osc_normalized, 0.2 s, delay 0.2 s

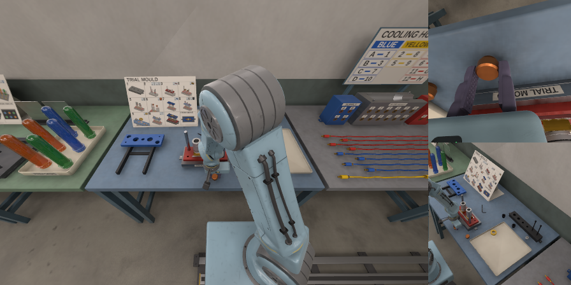R 359 196 23, 0 0 -100, -2 100 0, 29. Base. Head 0 47. Camera 20 185 617, 68 0 -73, 0 -100 0

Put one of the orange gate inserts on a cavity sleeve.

[0.000, -0.001, 0.034, 0.000, 0.000, 0.000, 1.00, 0.000, 0.000, 0.000, 0.000, 0.000]
